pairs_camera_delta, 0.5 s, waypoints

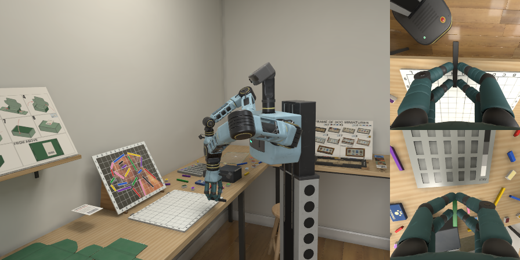R 106 164 1940, 8 96 26, 64 -25 72, 0, tips 19 -5 130, 19 8 130, -19 11 131, -19 -11 131. L 88 312 1360, 4 99 15, -46 15 -87, 5, tips 19 11 131, 19 -10 131, -19 -10 131, -19 10 131. Base. Camera 585, -4 -99 -15

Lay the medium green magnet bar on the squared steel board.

R: position x=-64 y=+26 z=-151 rotation rx=-9.6 ry=-33.9 rz=-6.0 thumb thumb_x=+0 thumb_y=+2 thumb_z=-1 index index_x=+0 index_y=-3 index_z=-1 middle middle_x=+0 middle_y=-5 middle_z=-2 ring ring_x=+0 ring_y=+6 ring_z=-2 | L: position x=+0 y=+0 z=+0 rotation rx=+0.0 ry=+0.0 rz=-0.1 grip=-5 thumb thumb_x=+0 thumb_y=-4 thumb_z=-2 index index_x=+0 index_y=+9 index_z=-4 middle middle_x=+0 middle_y=+9 middle_z=-4 ring ring_x=+0 ring_y=-9 ring_z=-4 | base forward=+0 left=+0 turn_left=+0.0
